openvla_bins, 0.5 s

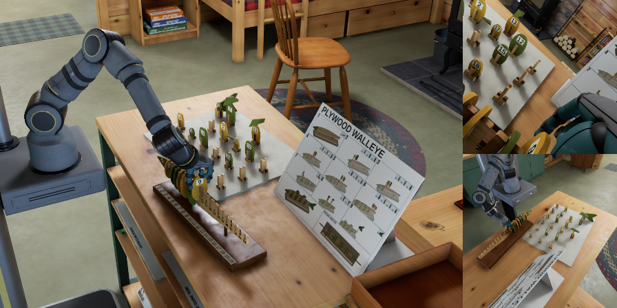R -84 77 1645, -7 78 62, 83 -30 47, 29, tips 13 10 105, 13 65 105, 6 38 53. Base. Camera 1059, 0 -85 -53

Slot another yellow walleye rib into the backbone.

128 136 132 128 128 128 44 128 128 128 128 128 128 128 128 128 128 128 128
